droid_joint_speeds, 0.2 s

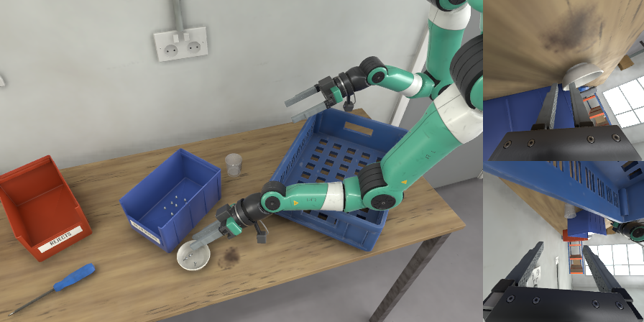R joints -23 -26 140 0 -51 9, 317 -64 198, 83 35 -44, -33 94 13, 80. L joints 7 12 70 -24 -32 9, 504 314 27, 75 31 -59, -15 94 30, 22. Torso joints 328. Base. Camera 279 761 825, 16 -68 -72, -98 -22 0

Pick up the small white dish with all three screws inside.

[0.00, 0.00, 0.00, 0.00, 0.00, 0.00, 0.00, 0.00, 0.00, 0.00, 0.00, 0.01, 0.00, 1.00, 0.000, 0.000, 0.000, 0.00]
